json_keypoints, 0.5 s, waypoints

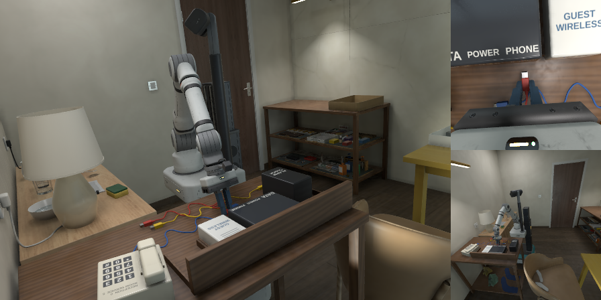R 177 567 33, -2 25 -97, 100 7 -1, 14. Base. Camera 594 1357 479, -47 -84 -27, -85 51 -11
{"arm": {"points": [179.6, 536.3, 148.9, 160.0, 565.4, 32.8, 193.8, 567.6, 32.7]}, "base": [0.0, 0.0, 0.000]}

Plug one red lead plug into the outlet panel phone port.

{"arm": {"points": [179.0, 554.6, 150.8, 166.3, 584.1, 34.7, 186.3, 585.4, 34.6]}}
